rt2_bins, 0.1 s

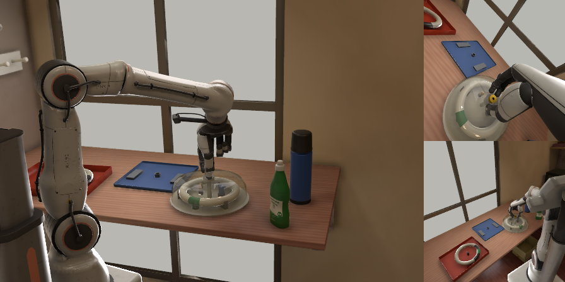R 507 -152 871, 0 0 -100, 85 53 0, 32, tips 22 40 176, 34 93 178, 9 93 177, -14 57 93, -30 55 84. Base. Camera -749 -806 1433, 85 43 -31, 44 -90 -3

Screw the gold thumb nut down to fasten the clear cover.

0 128 128 128 128 128 163 196 128 128 128 128 128 128 128 128 128 128 128 128 128 128 128 128 128 128
